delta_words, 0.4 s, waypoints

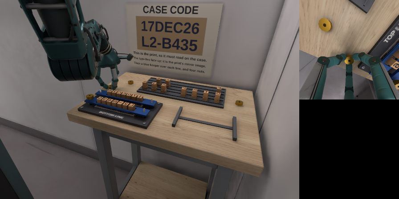R -171 331 706, 0 100 0, -40 0 -92, 21, tips 0 -17 152, 17 10 152, -17 10 153. Base. Camera 354, -1 50 87, 100 1 0

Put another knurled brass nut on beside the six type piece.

R left 5 up 48 near 14 ccw 3 close 15t500507497i493495497m509494496 B500500500
